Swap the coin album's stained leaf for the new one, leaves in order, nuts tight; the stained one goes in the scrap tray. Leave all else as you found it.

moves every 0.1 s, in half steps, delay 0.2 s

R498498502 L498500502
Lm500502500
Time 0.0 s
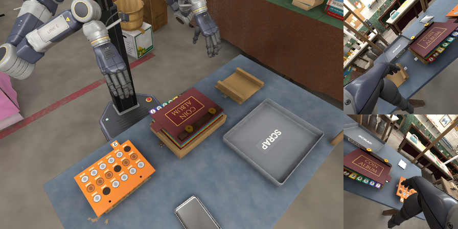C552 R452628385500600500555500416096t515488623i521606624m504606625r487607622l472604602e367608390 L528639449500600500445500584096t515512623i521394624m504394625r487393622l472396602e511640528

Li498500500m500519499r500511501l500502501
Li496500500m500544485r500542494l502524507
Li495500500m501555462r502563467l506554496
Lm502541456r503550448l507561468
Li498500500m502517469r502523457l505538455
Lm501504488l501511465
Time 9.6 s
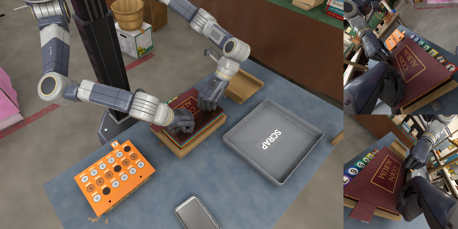C552 R504661358506600494584498553000t518541605i520550608m506544568r490541561l479540555e408618369 L527660381506600494576500565000t517461606i519449608m506456568r490459561l478460555e528623473

R473496439m500501498l500501498
R422498414t502516488i504484487m500501498r500501498 L496500498
R409500428t500512491i503488490m500500497r500501498l500501498 L492502490t500497499i500502499
R457502490m500501497r500501498 L477502475
R522502549t501516488i504484487m500501498e506504504 L470500467t500498499
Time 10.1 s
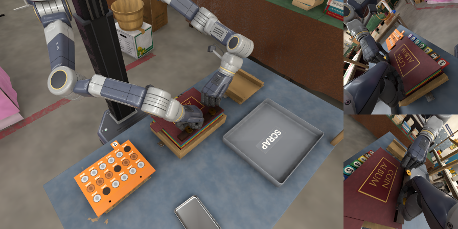C552 R507660357505600494584499554000t520542606i520551608m506545564r490542557l478542552e412617369 L532660387506600493576501565000t517461606i519449608m506456568r490459561l478460555e530623476

R568500577m500501500e549492512 L518498493
R577494554e567484517 L565496521
R530494495t501517488i504483487e538486508 L535496488
R469498437r499500500e494492494 L471498437
R420500424t501515490i504486489r499501499e451504484 L422498420i500499500
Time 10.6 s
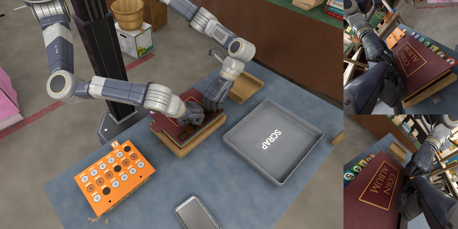C552 R513660364506600494584499554000t520541605i519551607m506546562r490543555l478543550e416617370 L535660383506600493576500565000t517461606i519449608m506456568r490459561l478460555e529621473

R407504438t500510493i503490492m500501498r499501498l500501498e431514483 L409500432i500497500
R458506498l500500499e462514494 L460502498t499492496i501502498
R523502557t501516488i504484487m500499500r500500501l500499500 L525500559t499485492i502509494
R574496579m500499502l501499501 L574498577t502482488i503515489m500500498r500499498l501500499e531504553
R585494556l501499501 L585496554t502482488i503515488m500500497r500499497l501499498
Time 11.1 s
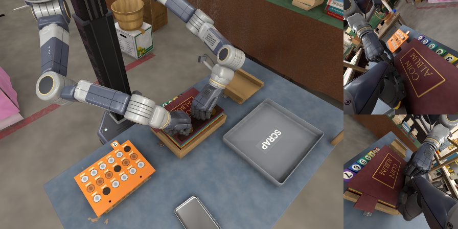C552 R500660354506600494585498553000t520542605i519551608m506546560r489544554l477543549e406618368 L522660373506600493576500565000t518461606i520450607m506456568r490459561l478460555e525620465

R532496490t501517488i504483487l501500501 L534498490t503482488i504516488m500500497
R467500429 L467498433m500500497r500499497l500499498
R418500420t501515490i504485489m500500499r500500499 L418498418t502484489i503513490m500500497l500500498
R409502438t500510493i503490492m500501498r500501498l500501498e431510481 L411498430t501489493i502506494m500500497r499499497l500500498
R460506500i503489492l500501499 L462500496t501487492i502508493m500499497l500499498
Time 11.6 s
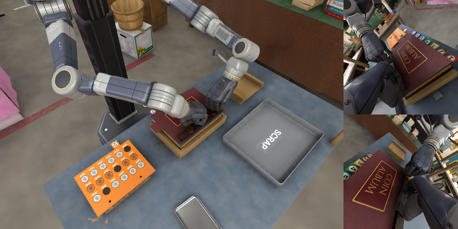C552 R511659360505600493584499554000t520542606i519551608m506545562r490544556l478542550e416616370 L533660380504600494577501564000t518461606i520452607m506456565r490458558l479459553e528618468

R525502557t501516488i504484487m500500501r500500499 L525500559t502481487i504514488m500499499e527520555
R572496579r500500501l501499501 L574498579t502481488m500499500e533504555
R583494556 L583496556
R532496490t501517488i504483487r500500501 L532498490l500500501
R467500431l500500501 L467498431i504516488m500500501r500500501
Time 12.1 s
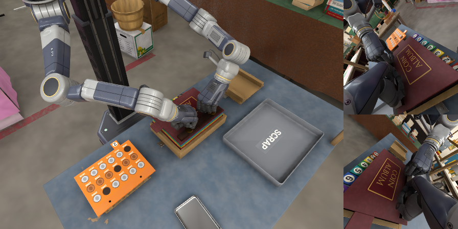C552 R508660362506600494584498554000t520542606i519551608m506546561r490544554l478543549e411618369 L530660381506600493576500565000t519460606i520450607m506455562r490457555l478458550e529621472

R418500422t501514489i504485488r500500499l500501500 L418498418t501484489i503513490m500499500r500499500l500500499
R409502440t500510493i503490492m500501498r500501498l500501499e431510483 L411500434t500488492i502508493m500499498r500499498l500499498
R462504500i503489492e460508492 L462500500t500489493
R519502555t501516488i504484487m500499500r499500500l500499500 L519500555t501482487i504514488m500501500r500500499l501500501
R529498561r500499501 L529500559m500501502r500500501
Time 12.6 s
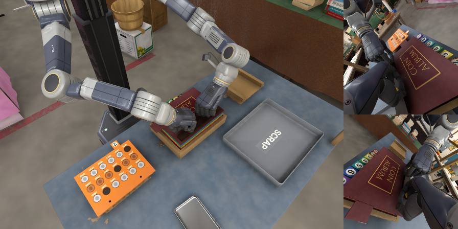C552 R501659354506600493584499554000t520542605i519551608m506546561r490544555l478543550e408618368 L523660373506600493576500565000t519460606i520451607m507454561r490456555l477457550e525619464

R510494532m500499502l501499501
Rt501517488i504483487l501500501 Lt501482488r500500501l500501501
hold
Rt501516488i504484487 L496498498
R500500500t500512491i503488490m500501498r499501498l500501499 Lt501487491i503511492m500499498r500499498l500499499
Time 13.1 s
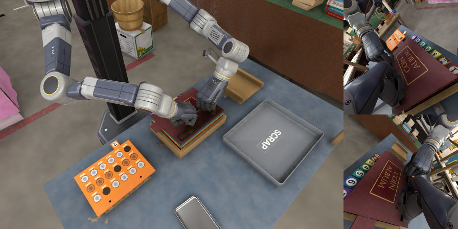C552 R504659362506600493584499554000t520542605i519551608m506545562r490543555l478542550e408619369 L527660381506600493576501565000t519459606i520450607m507455562r490456555l478458550e528623472

R525498513t499507495i502492494l500501498 L525498515t500492494i502507495m500499497l500499498e508488504
R566498531t499502497i501497497m500501497r500501498 L564498533t499497497i501502498r500499498e517482511
R559498509t498498499i500501499m500500499 L557500511t498501499i500498500m500500499
R502498458t498498500m500499503r500499502l501499502 L502500456t498501499m500501503r500501502l501501502
R444498427m500498506r500498504l501498504 L442498427t499501499i500499500m500501506r500502504l502502504
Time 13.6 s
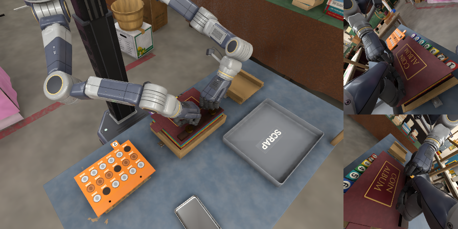C552 R511660364506600494584498554000t519541605i519551607m506546560r490544554l477543549e414618370 L533660383506600493576500565000t519460606i519450607m507454560r490456554l477457549e530621473

R406500424m500498506r500498505l501498504e435508481 L410498426m500501506r500502505l502502504
R428502467t498501499i502495498m500499505r500499504l501499504e441512487 L432498469i500499501m500501504l501501503
R489502531t501510494i503487493e482510499 L492500536t499490495i501507496m500501503r500501503l500501502
R552500574t502517489i503484488m500501500r500501500l501500500e531502511 L552500574t501484491i502512491m500500501r500500501l500500501
R585496572i503485489m500501498r500501498l500501498e569488517 L587498572t503482489i503514489m500499499r500499499l500499499
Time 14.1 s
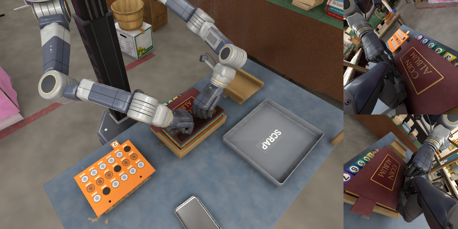C552 R500659353506600493584498554000t518540605i520552607m506544566r490542559l478540553e407618368 L522660373506600493576500565000t519463605i520448607m507456566r490458559l479459553e525619464

R563496525m500500497r500501497 L563498523i503515489m500500497r500499497
R500498456t503517490m500500497l500501498 L498498456t503482489m500500497l500499498
R440500421 L438498423m500500498r500499498
R402500419t502512492i503488491m500500497r500501498l500501498 L408498420t502486491i502510492m500500497r500499498l500499498e471488447
R428502465t501507495i502492494m500501497r500501498 L432500467t501490495i501506496m500499497r499499498l500499498
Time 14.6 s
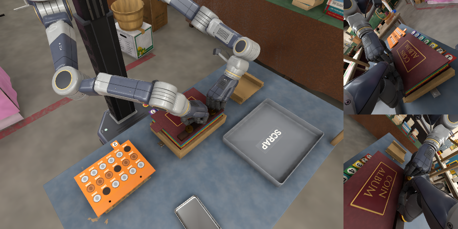C552 R513659363505600494584499554000t518541605i519551607m506544564r490543557l478542552e417616371 L535660382505600493576501565000t518461605i520451606m507456564r490458558l478459552e528619469

R494504532t502513491i503487490m500501498e482508499 L494498534t501484491i503512491m500499498r499499498
R554500576t503516489i504484488m500501500e530496507 L552500576t502482488i503514489m500499500
R585494572m500500501e569486515 L586498574
R561494523l500500501 L561496525m500500501r500500501l501500501
R498498454t503517489m500500501r499500500 L498498456
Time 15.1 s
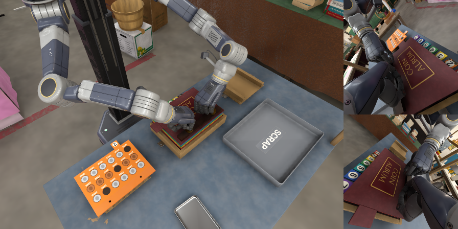C552 R505660360506600494584498554000t518541605i519551607m507545561r490544555l478542550e409619369 L527660380506600493576500565000t518460606i520450607m507455561r490456555l478458550e529622472

R440500421i504483488 L436498421t503481488i504516488
R404500420t502512492i503487491m500501499r500501499l500500499 L406498424t502486491i503511492m500499498r500499498l500500499
R430502465t501507495i502491494m500501497r500501498l500501498e443510489 L433500471t501491494i502508494
R494504532t502513491i503486490m500500499r500500499l500500499e482506499 L494500536t502486490i503511491m500500499r500500499
R517500555t503516488i504484487m500499501r500500501l501499501 L552500574t502482487i503514488m500501501e531514561
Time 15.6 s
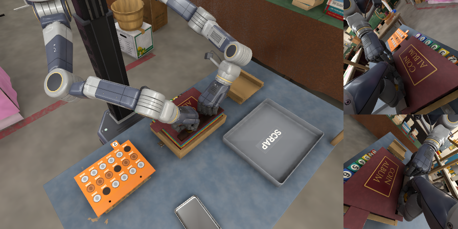C552 R503659355506600493584499554000t518542605i519551607m507546562r490544555l477543550e410618369 L525659374505600493576500565000t518460606i520451607m507454562r490456556l478458551e525619464

R489496515m500499502r500500501 L585498572m500501502r500501501l500500501
R469496481t503517489 L561496523
R475498481i504483488m500500501 L496498452t502481488i503515488l501501501
L438498421
Rt502513492i503487491m500501499r500501499l500501499 L411496430t501486490i502511491m500499498r500499498l500499499
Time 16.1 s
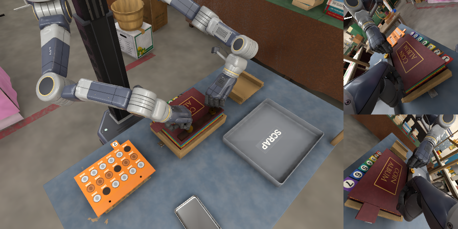C552 R500659358506600493584499554000t518542605i519551607m507545562r490544555l478542550e404620368 L536660384505600493576501565000t518460606i520451607m507455562r490457555l477457550e530620473

R500488496t501508495i502492494m500501497r500501498l500501498 L426484457t501486491i502510492l500499499
R500466490t500503497i501497497 L467464488t501482488i503513489m500500499r500499500e502484490
R503454486498496500500t500499499i501501499m500500499 L513452515i503514488m500501501r500500501l501501501
R517456485498486500500m500499503r500499502l501499502 L547456528t501483489i503514489m500501502
R529464487498478502500t500499500m500498506r500498504l501498504 L566462531r500501501
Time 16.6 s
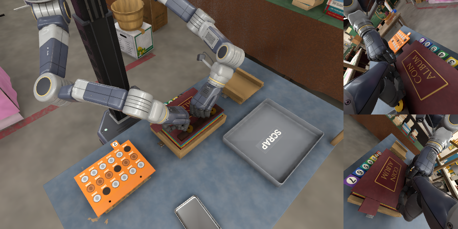C552 R498656355506600494584498554000t517541605i519551607m507546560r490544554l478543549e404618367 L521656371506600493576500565000t519460606i520451607m507454561r490456554l478457550e525617464

R533466484498478502500m500498506r500498505l501498504 L574466531m500500502
R525474489498482502500t501503498i500496498m500499505r500499504l501499504 L555474521l500500501
R510486496t502510494i502490493 L523488511t501488492i502510492m500499498r499499498l500499499
Rt503516489i503485488m500501500r499500500l501500500 Lt500493495i501506496l500499498
Rt502512493i503489492m500500497r499501497l500501498 Lt500497497i501502498r500499498
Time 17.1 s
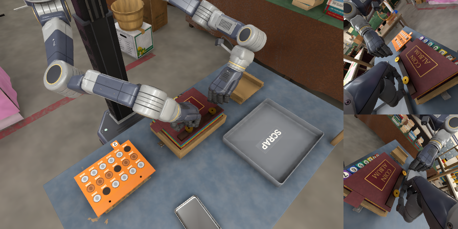C552 R505647350505600493574501567000t517540605i520552607m507544566r490542559l478541553e418607368 L537646378505600493576500565000t519459606i520451607m507455563r490457556l478458551e530611466

Rt502507496i502493496m500500497 Lt499501499i500499500m500500499r500499499
Rt501502499i501498499m500500497l500501498 Li499498500m500501502r500501502l501501502
Rt500498501i500501501m500500497r500501498l500501498 L498504506m500501504r500502504l501502504
Rm500501499r500500499l500500499 L489528523m500501505r500502504l501502504
Ri500501500m500500502r500499501l501499501 L482554539502500500500t501493496i502507496m500501505r500501504l501501503
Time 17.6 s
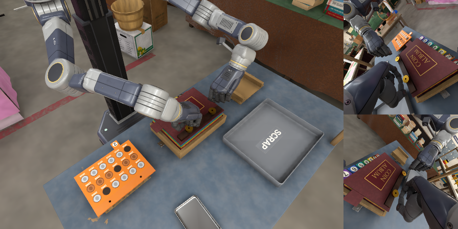C552 R505646350505600493574501568000t517540604i519551606m507544564r490543557l478542552e418606368 L537646378506600493576500565000t518461606i520449607m507454561r490456554l478457549e530611466

Rt501503498i501498498m500500504r500499503l501498503 L494560534t502486491i503513491m500501502r500500501e502538532
Rt502510494i503491493r500499503 L505550512t502485490i501513490m500500498r500499498l500499498
Rt503516489i504485488m500500501r500500501l500500501 L486528467t501490494i499507495
Rt502513491i503488491m500501498r500501498l500501498 L457510428t502496497i501504497m500500497
Rt502509495i503492495m500500497 L428500421t502500500i501499500m500500497r500499498l500499498
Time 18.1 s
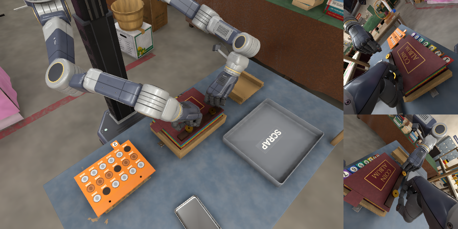C552 R505646350505600493574501567000t518540604i519551606m507544566r490542559l478540553e418606368 L536658384506600494576500565000t517459604i520450606m507456566r490458559l478459553e530619473

Rt501504498i502496498m500500497r500501497l500501498 L417494440t501502500m500499498l500499499
Rt500499500i501501500m500500497l500501498 L445476471t498493497i500504497m500500502r500500501l501501501e493492486
Rt500497501i501502501m500501499l500501499 L490456504t499485492i502511492r500501502l501501502
Ri499502501m500500502r500500501l501499501 L533450526t502482490i502514490m500500502r500501501
Rt500502499i500498499m500499504r500499503l501499503 L560456531m500499499r500500499l500499500
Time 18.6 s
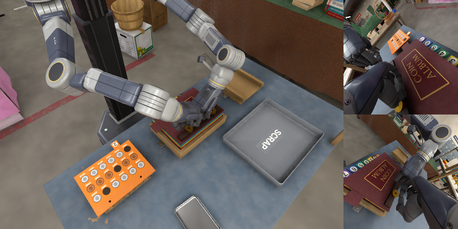C552 R505646350505600493574501567000t518540604i521551606m507545562r490543556l478542551e419606368 L521658370506600494576500565000t518461604i521450606m507455563r490457556l478458551e525617462

Rt501510495i501490494m500499504r500499503l501499503 L572464531i503515489
Rt503517490i503485489m500500502r500500501l501500501 L567468527l500500499
Rt503514492i503488491m500501498r500501498l500501498 L541480516t503488492i503512491m500499497r500499498l500499498
Rt502509495i503492495m500500497 Lt502492496i502508495
Rt501504498i502496498m500500497r500501498 Lt501497498i501503498r499499498l500499498
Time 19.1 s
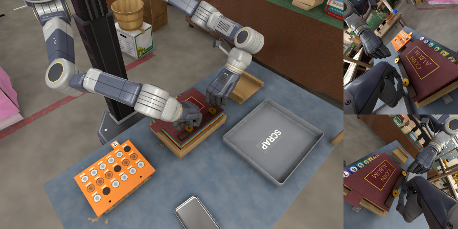C552 R505646350505600493574501567000t517541604i519551606m507544566r490542558l478541553e418606368 L536647377506600494576500565000t517459605i520450607m507455563r490457556l478458552e529611465

Rt501499500i501500500m500500497r500501498l500501498 Lt501501500i501499500m500500499r499499499
R498500502500502500500t500497501i500502501 Lt501502500m500501501r500500501l500501501
R500502504502516500500t499493502i498508502m500500502r500499501l501499501 L496502500t500507502i499494501m500502504r500501503l500500502
R500502504502532498500t499484502i497517502m499500507r500498505l501498505 L494506498500498500500t499514503i497484502m500502507r500504505l501503507
R500504506502554498500t499483501i497522501m500497509r500497508l501497507e453522490 L490508496502496502500t499518501i497478501m499501511r500503509l501502505
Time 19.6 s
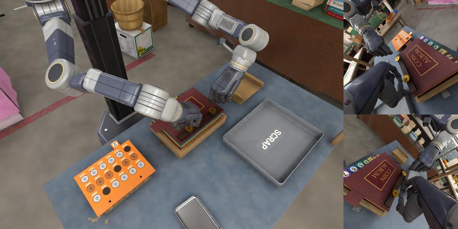C552 R505646350505600493574501567000t518539604i520552607m507545561r490544555l478543550e418607368 L537646378506600494576500565000t517460605i520448607m507454561r490456554l477457549e530610465

R502506508504572498500t500485502m500499510 L488510495504494504500t499515501m499500509r500501506l501502507
R504506510504580498500t500492500m500500506 L488510495504494504500i499491499m500500506r500500504l501501504
R504508510504584498500t500497500r500500502l500500502 L488512497502494502500t500503499r500500502l501501503
R506508510506584498500i500500499m500501501r500500502e486500497 L488512497502494502500i499500499m500500501r500500502
R506508510506584498500t500501500r500500502l500500502e502492498 L490512496504496504500t500500499r500500502l500500501
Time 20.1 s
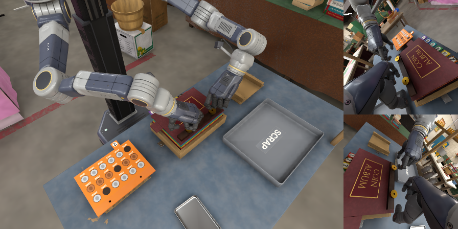C552 R506648351503600493598499519025t517519607i517575608m507543573r490540563l479539557e407612366 L535649376503600497574500568024t516480607i517426608m506456573r490459564l478460558e528610463

R504506508504584500500i500499500r500500502 L490512494504496504500i500501500
R504506510504584498500 L490514496502496502500t500499500i500501500
R504508508504584498500 L494516500
R504508508504582498500t500501500i500499500e561496517 L498518502
R504508506504572500500e559490517 L498520502
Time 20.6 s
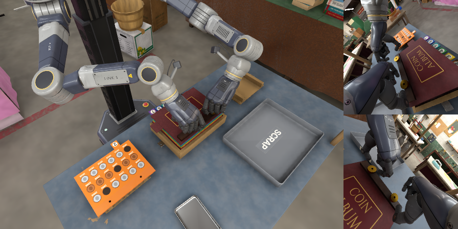C552 R508650353500600497582498443025t517519606i517575608m507544574r490540566l478539559e408612366 L532653374501600500570499571025t516481606i516426608m506456574r490460566l478461560e527612462

R502510506502554500500 L498520502
R500516504502530500500 L498516502
R498518502500512500500 L498510502
R498520500 L496504502
R498520502500500500500
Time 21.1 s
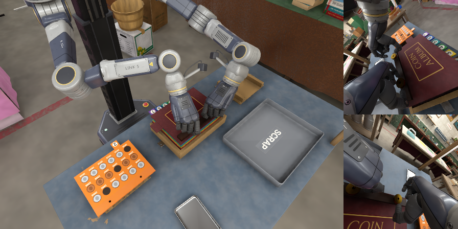C552 R509654355500600500539499408024t516520606i517574608m507544574r490540566l478539559e420612370 L533658374501600500570499571024t516480606i516426608m506456574r490460566l478461560e526614462

R498516502
R498510502
R498504502
hold
hold
